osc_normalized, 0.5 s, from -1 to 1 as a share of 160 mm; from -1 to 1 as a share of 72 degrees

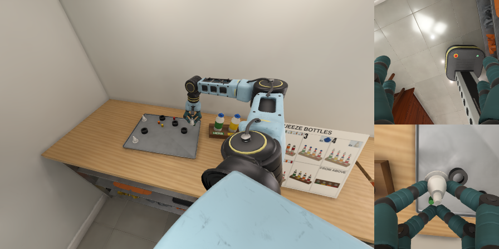R 396 -536 128, 1 0 -100, 85 52 1, 18, tips 19 -17 131, 19 18 131, -19 5 130, -19 -6 130. L 454 342 265, 0 0 -100, 0 -100 0, 112, tips 19 66 131, 19 -66 131, -19 -66 131, -19 66 131. Base. Head -54 44. Camera 101 -68 624, 41 -58 -70, -81 -58 0

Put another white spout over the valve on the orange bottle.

[-0.605, -0.344, 0.307, 0.000, 0.000, 0.000, 0.94, 0.000, 0.000, 0.000, 0.000, 0.000, 0.000, 0.000, 0.000, 0.000, 0.000, 0.000, 0.000, 0.002, 0.000, -0.001, 0.000, 0.000, 0.000, -1.00, 0.000, 0.000, 0.000, 0.000, 0.000, 0.000, 0.000, 0.000, 0.000, 0.000, 0.000, 0.000, 0.000, 0.000, 0.000, 0.000, 0.000]
